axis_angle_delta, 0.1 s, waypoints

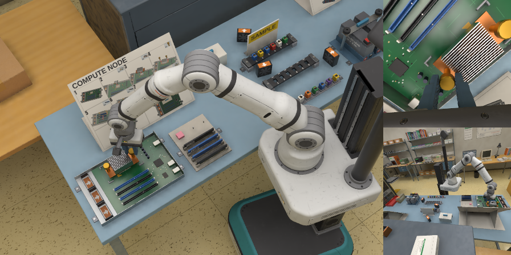R 593 -253 73, 0 0 -100, 90 -44 0, 23. Base. Camera 578 657 1558, -13 -52 -84, -94 33 -6

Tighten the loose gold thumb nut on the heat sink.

position: -0.1 0.1 0.0; rotation: 0.00 0.00 -1.00 16.4; gripper: 1.7
base: 0.1 0.0 0.0
